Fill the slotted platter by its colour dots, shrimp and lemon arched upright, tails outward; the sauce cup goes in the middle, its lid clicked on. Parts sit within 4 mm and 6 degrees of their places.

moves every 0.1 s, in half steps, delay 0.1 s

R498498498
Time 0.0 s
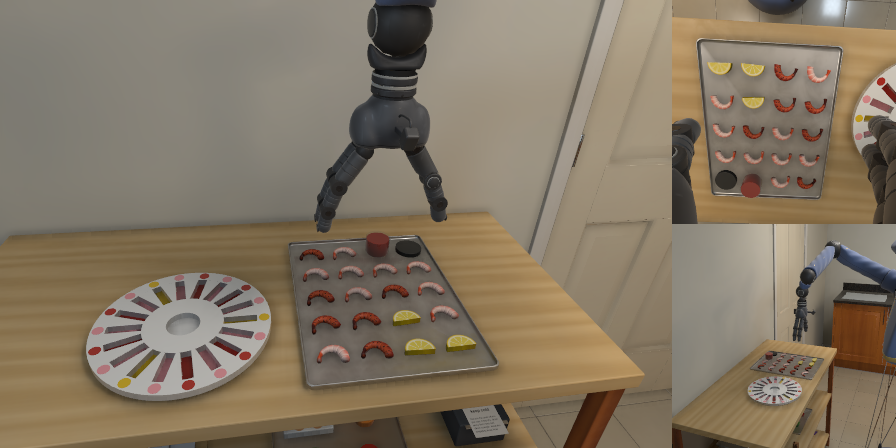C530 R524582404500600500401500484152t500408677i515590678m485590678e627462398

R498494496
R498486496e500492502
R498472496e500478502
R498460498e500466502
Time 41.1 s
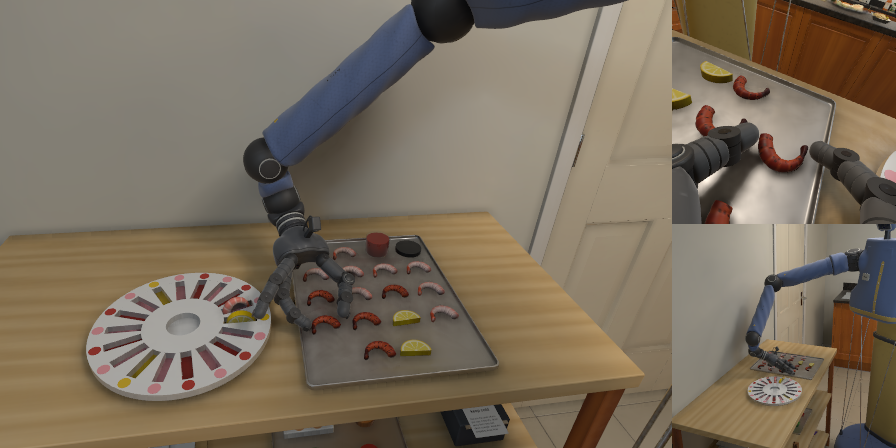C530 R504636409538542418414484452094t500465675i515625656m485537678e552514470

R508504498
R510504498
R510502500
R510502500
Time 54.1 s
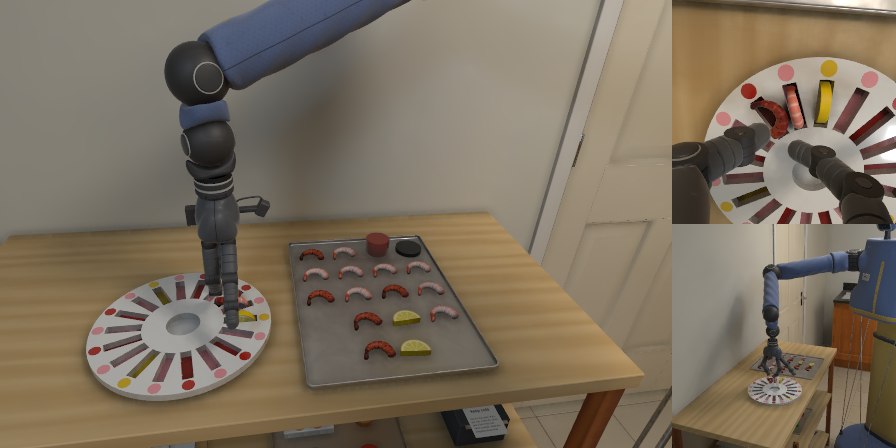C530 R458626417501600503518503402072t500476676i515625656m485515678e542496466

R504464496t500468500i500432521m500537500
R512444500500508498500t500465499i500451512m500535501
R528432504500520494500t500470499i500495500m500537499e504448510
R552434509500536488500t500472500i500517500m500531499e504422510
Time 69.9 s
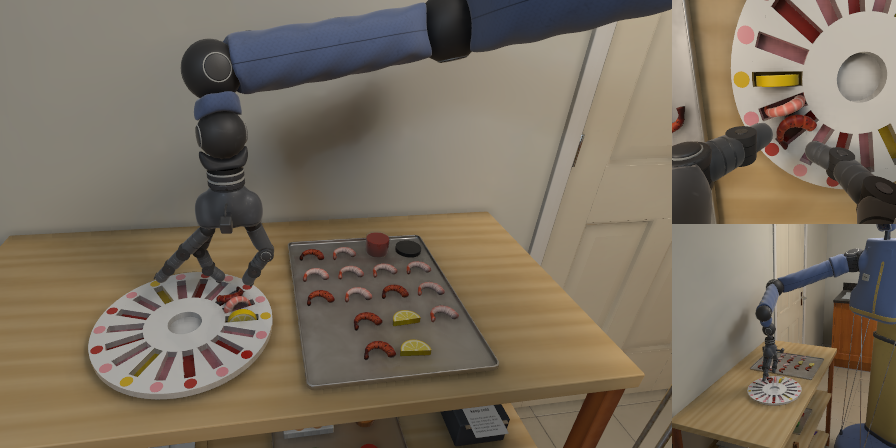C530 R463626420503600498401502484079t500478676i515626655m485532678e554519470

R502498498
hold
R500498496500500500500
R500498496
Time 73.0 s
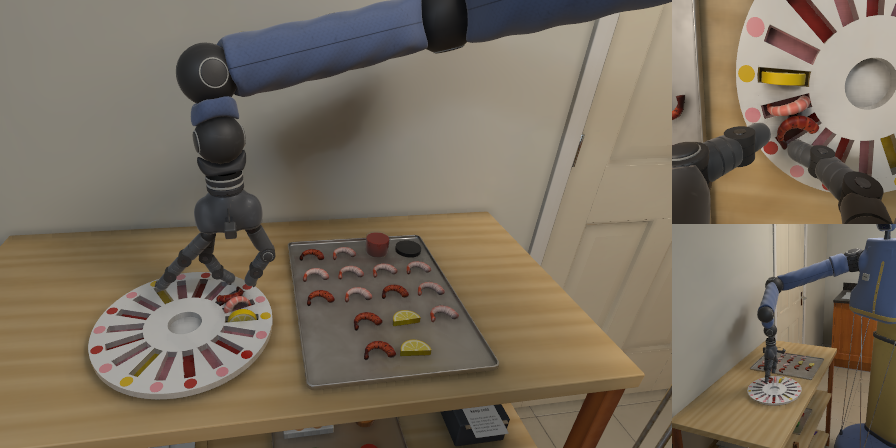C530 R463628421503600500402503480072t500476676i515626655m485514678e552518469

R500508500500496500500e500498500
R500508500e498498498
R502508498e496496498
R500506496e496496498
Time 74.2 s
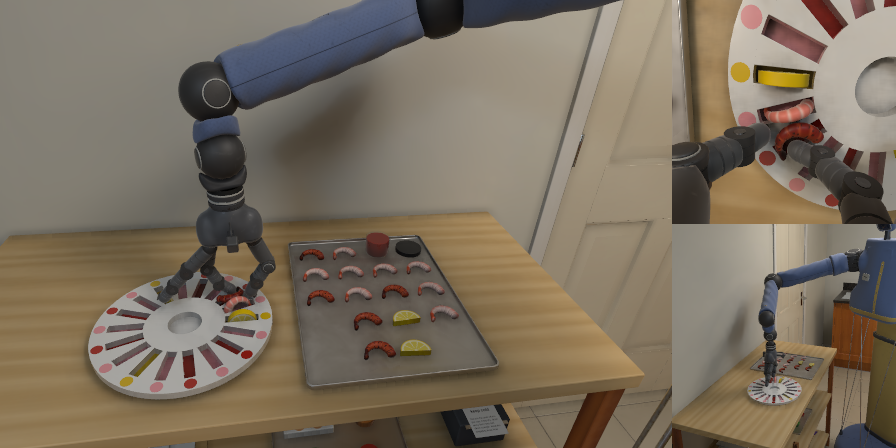C530 R462634421503600500402503479072t500476676i515626655m485514678e549511469

Re490488496
R500500496
R502502498
hold
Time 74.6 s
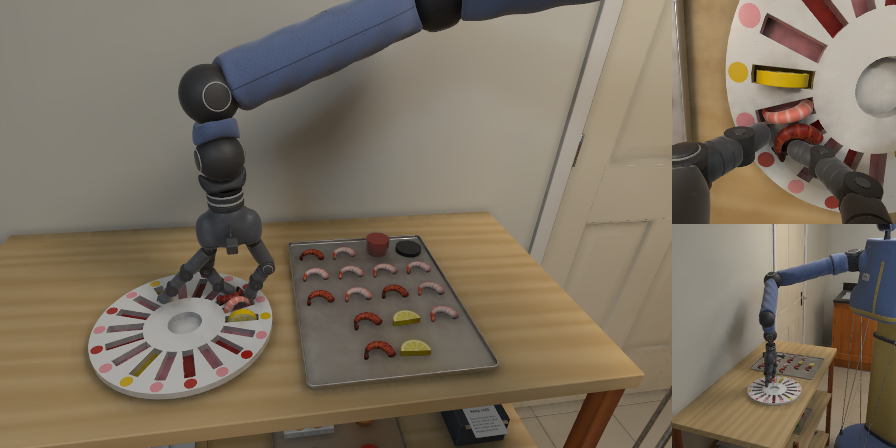C530 R462635421503600500402503479072t500476676i515626655m485514678e548509468

R502496498t500500501
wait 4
Rt500500499
hold
Rt500500499
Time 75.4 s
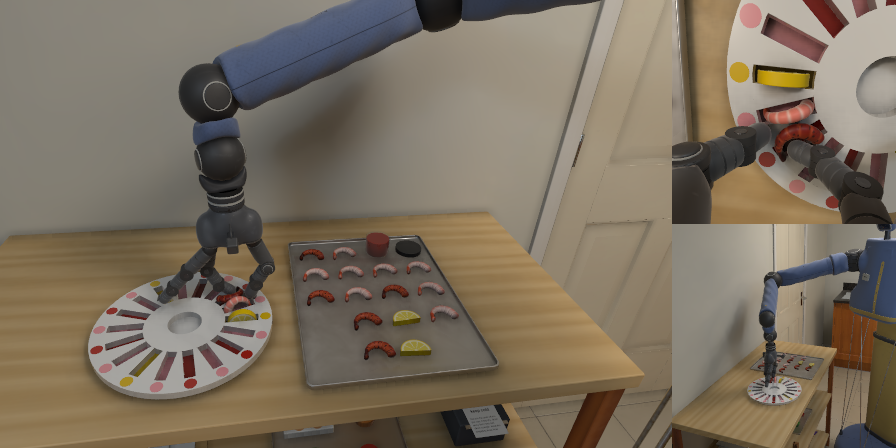C530 R462634421503600500402503479072t500476676i515626655m485514678e548509468

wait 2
Rt500505500m500493497
Rm500493498
Rt500505500m500494498
Rt500505500m500496499
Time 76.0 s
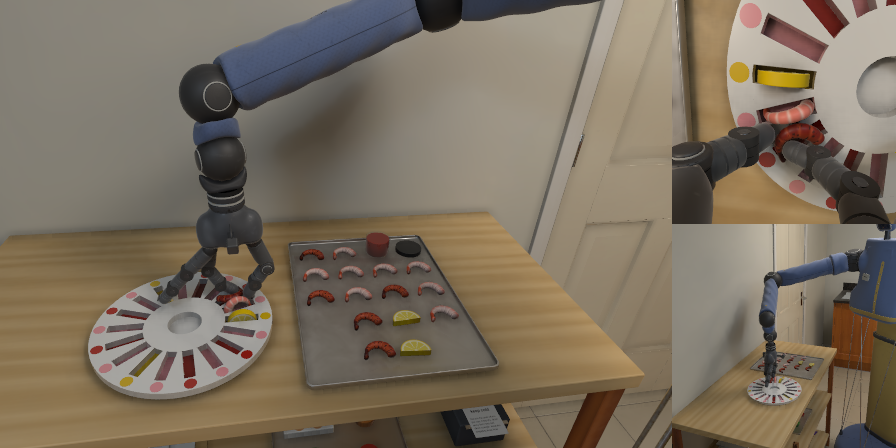C530 R462634421503600500402503479064t500481676i515626655m485508676e548509468

Rt500506499
Rt500506499
Rt500506499
Rm500498499
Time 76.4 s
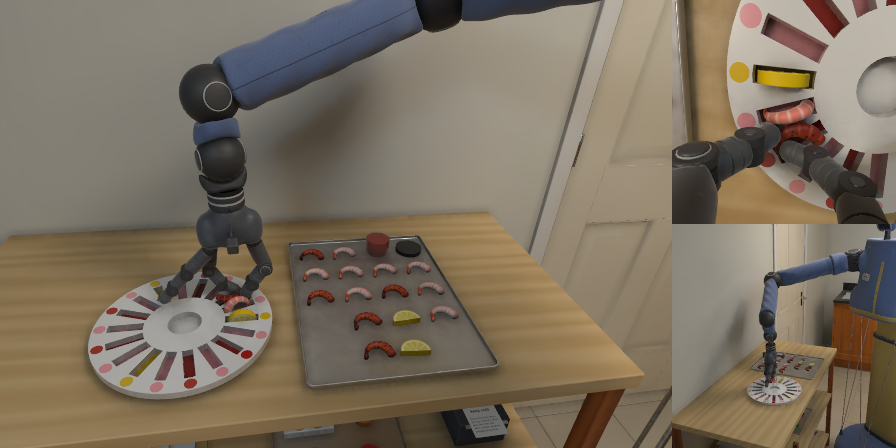C530 R462634421503600500402503479059t500486676i515626655m485507676e548509468

hold
Rt500504499m500496498
Rm500495497
Rm500494497
hold
R500494498
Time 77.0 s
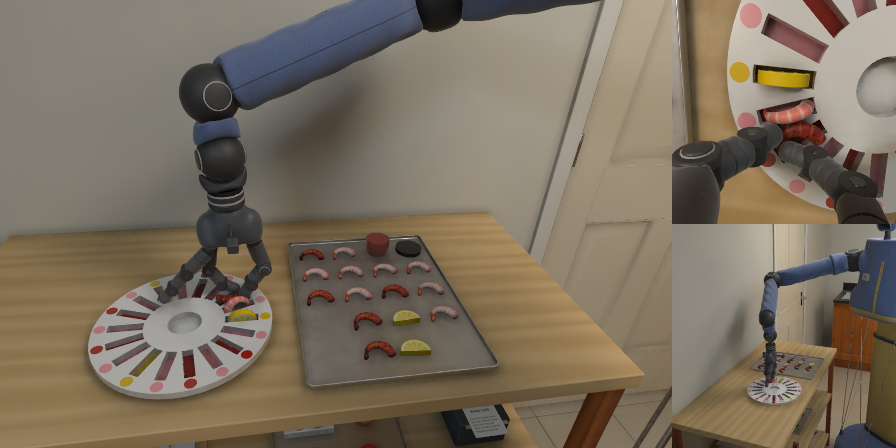C530 R462634421503600500402503479057t500487676i515626655m485506675e548509468

R500492498
R502484496
R502476496
R500466498e496470504
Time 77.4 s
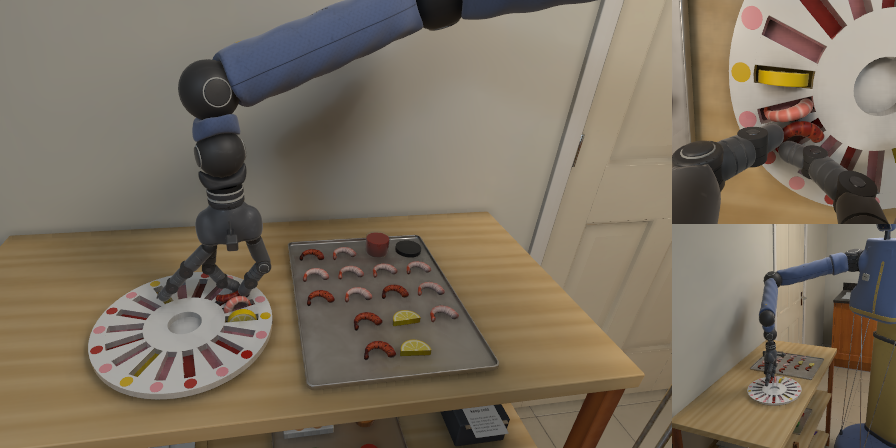C530 R462632421503600500402503479055t500488676i515626655m485506675e548508469

R500464498e492452504
R500468498e490464500
R502480496e496484500
R502490496
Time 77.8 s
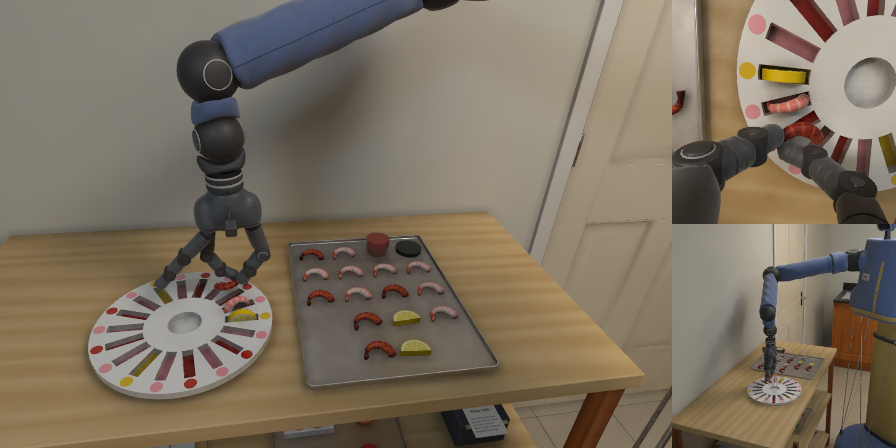C530 R462626421503600500402503479055t500488676i515626655m485506675e547500470

hold
hold
hold
R508490494500490500500
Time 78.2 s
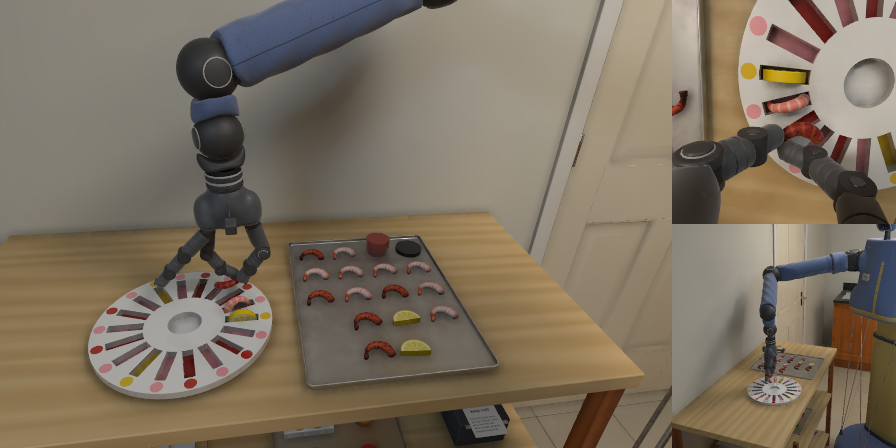C530 R462626421503600500402503479055t500488676i515626655m485506675e547500470

R516482488500478500500
R528474480500458502500
R540470475500440502500m500500501
R548474471500428500500e514472514
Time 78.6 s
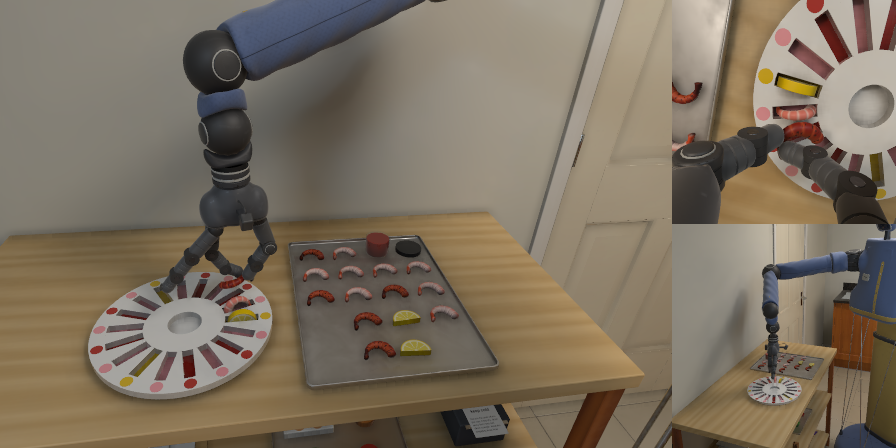C530 R468621418502600500413502451055t500489676i515626655m485506675e550496473

R552482469500422500500m500500501e512472512
R552492467500420500500e510478510
R552500467500420500500m500500499e508484508
R542502475500436500500
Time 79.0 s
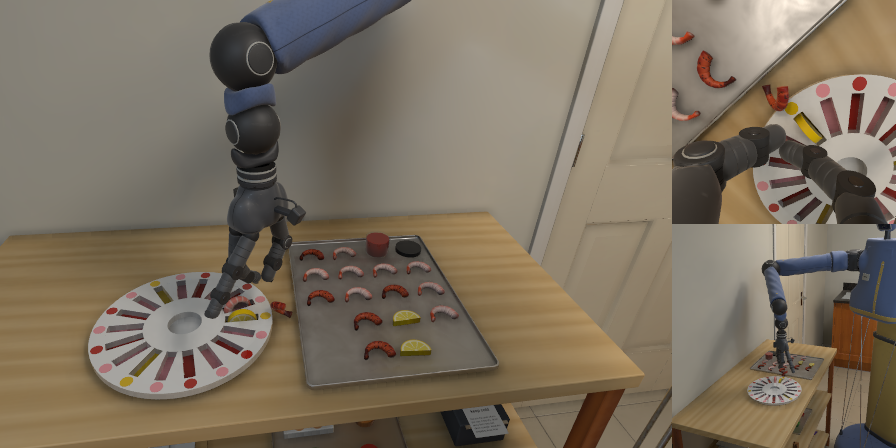C530 R478619412501600502449502414054t500490675i515626655m485506676e551491474

R522498486500468500500
hold
hold
R500498498500500500500
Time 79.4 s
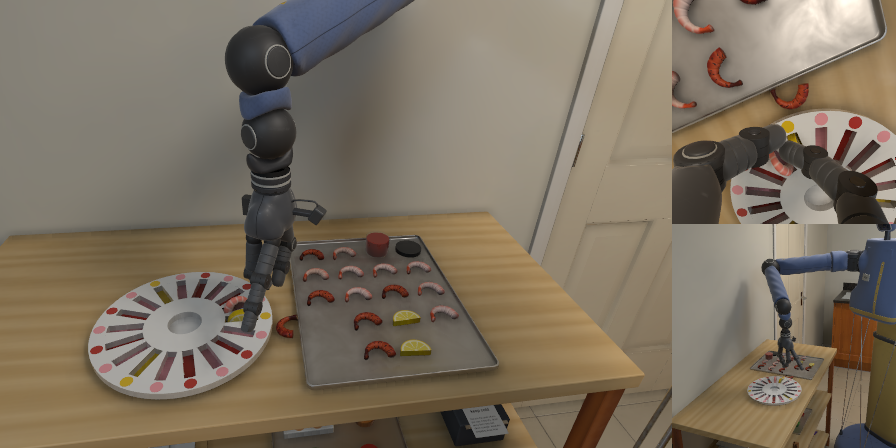C530 R482620410500600502469502405054t500490675i515626655m485506675e552489475

hold
R504498494
R510506484500494500500
R518518472502488498500
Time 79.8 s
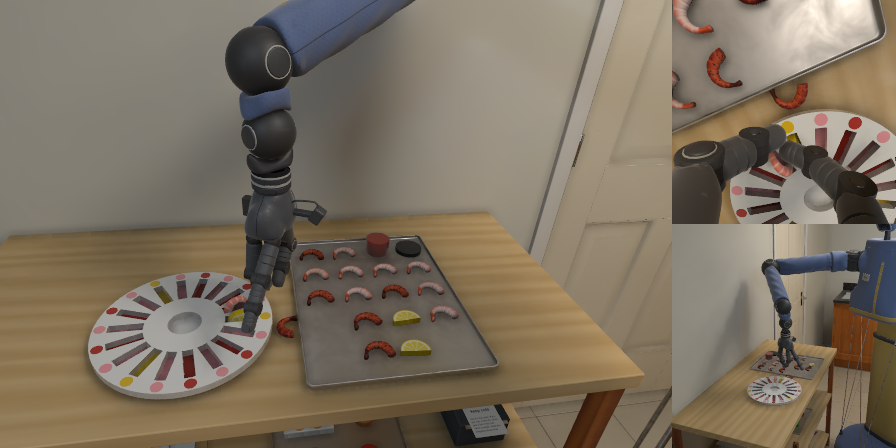C530 R482620409500600502470502405054t500490675i515626655m485506675e552489475

R526534462502484498500
R527544458502482498500
R518538472500488498500
R508524486500494500500
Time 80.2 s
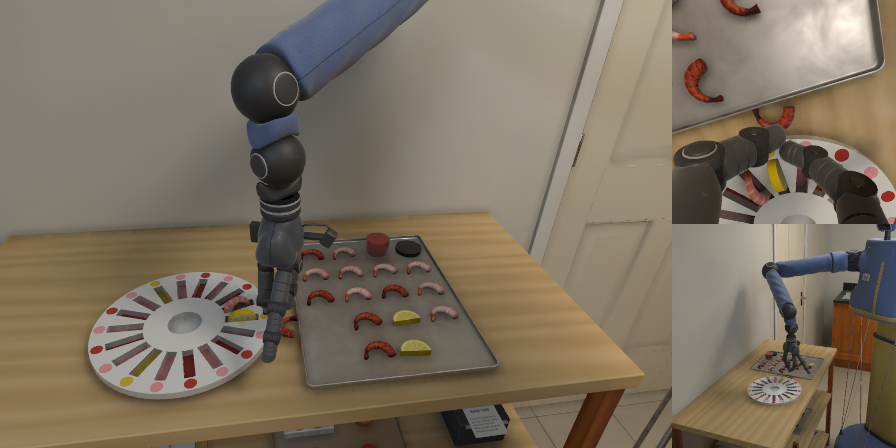C530 R487628402502600503482503402054t500490675i515626655m485506675e549494473

R504510496
hold
hold
hold
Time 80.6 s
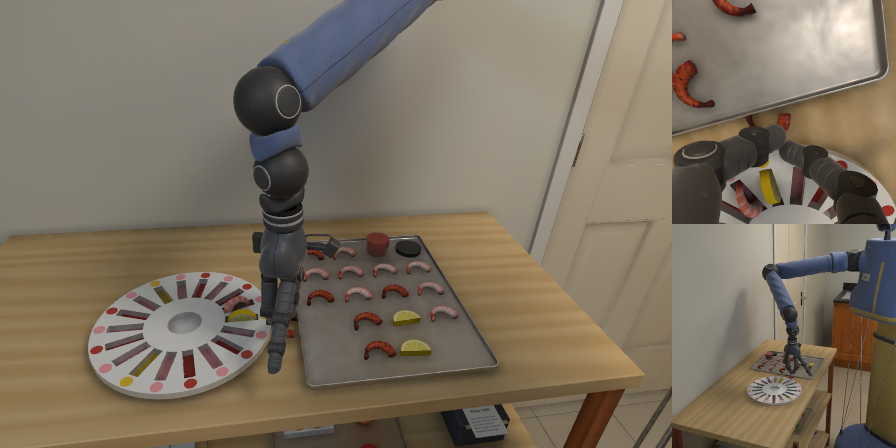C530 R488630401501600503483503401054t500490675i515626655m485506675e549496472

Rt500496500m500507503
hold
Rt500495500m500507502
Rt500495500
Rt500494501
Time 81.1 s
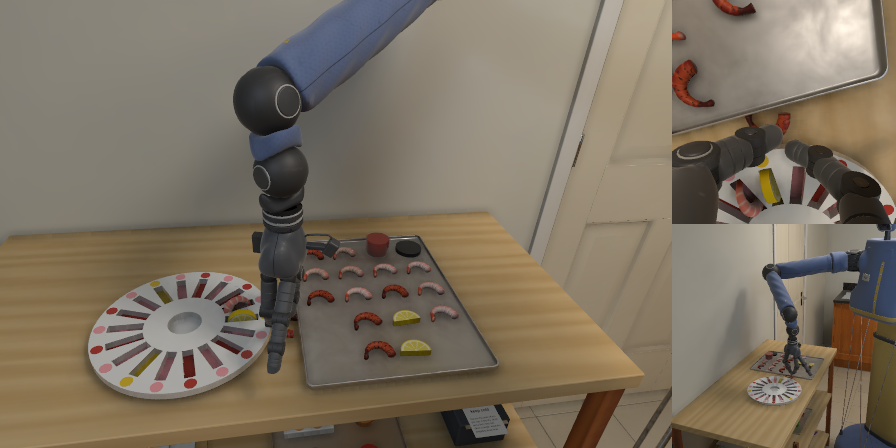C530 R487630401501600503483503401061t500487675i515626655m485513678e549496472

Rt500493501
Rt500493501
Rt500495501
hold
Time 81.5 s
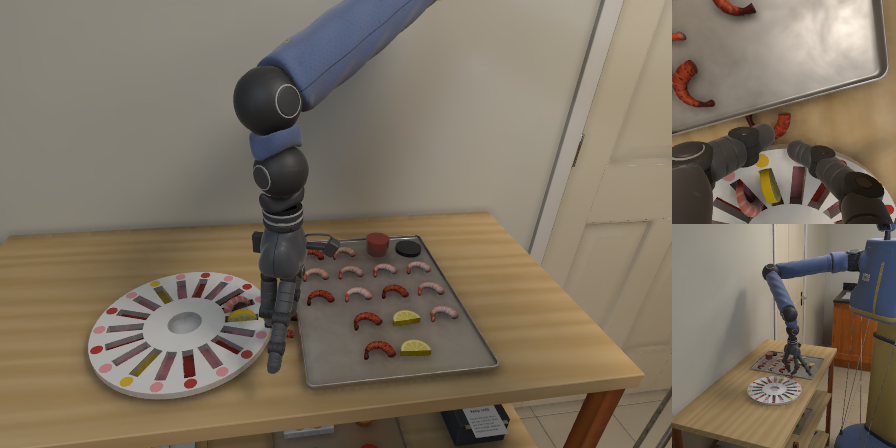C530 R487630401501600503483503402070t500478676i515626655m485514678e549496472

hold
R500500498
R500504498
R500508496
R502510496
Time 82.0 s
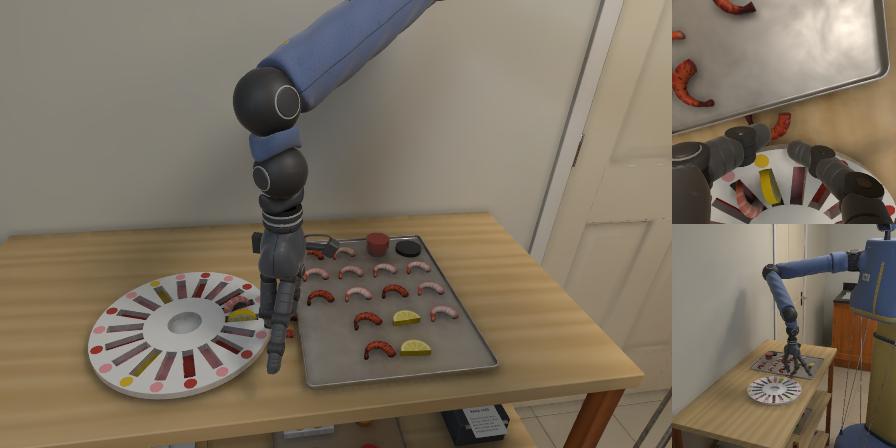C530 R487631401501600503483503402072t500476677i515626655m485514678e549497472

R502510498500498498500
R502508498e498504498
R500508498500500500500e498502498
R500510498
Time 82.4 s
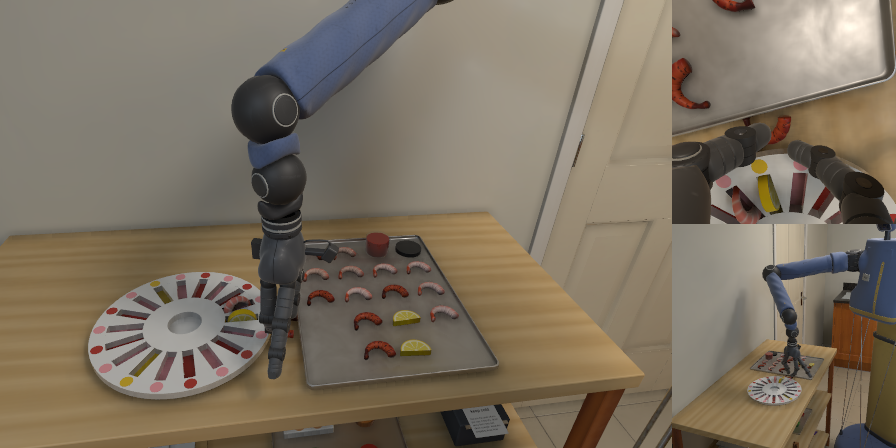C530 R487634401502600503484503401072t500476677i515626655m485514678e548498471

R502510496
R502508496
R502508496
R500508498
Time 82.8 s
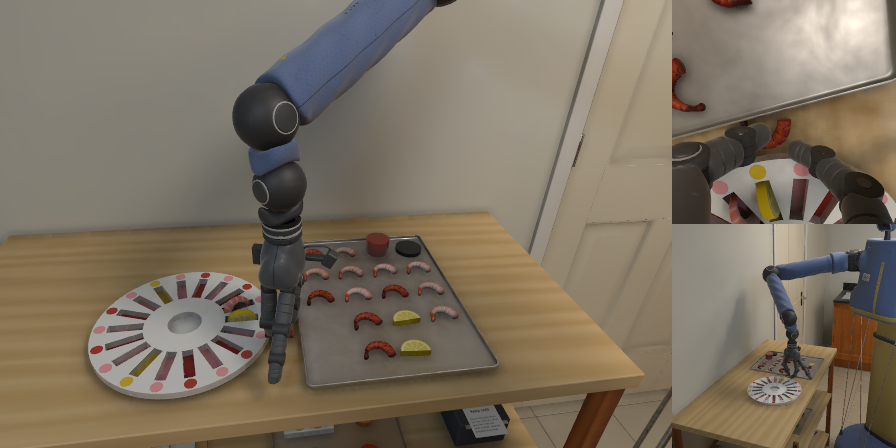C530 R487636401502600503484503401072t500476677i515626655m485514678e548499471

R500506498
R500502496
R502502496
R502502498
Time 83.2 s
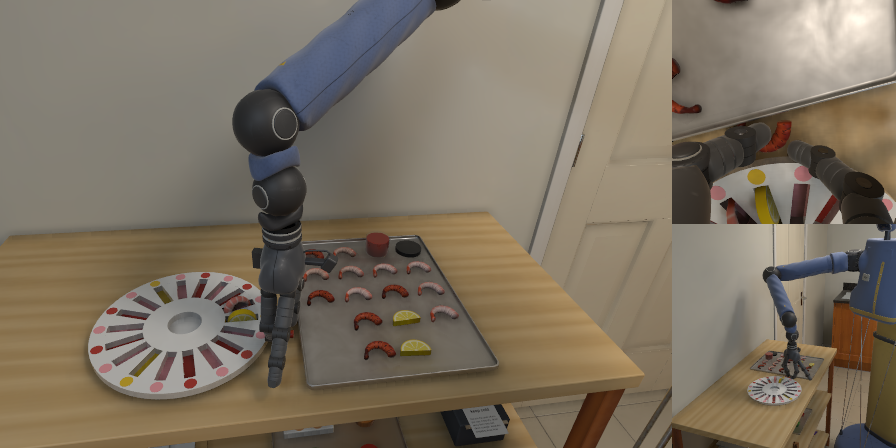C530 R487638401502600503484503401072t500476677i515626655m485514678e548501470

R502502498
hold
R500500498
R500500498m500500501
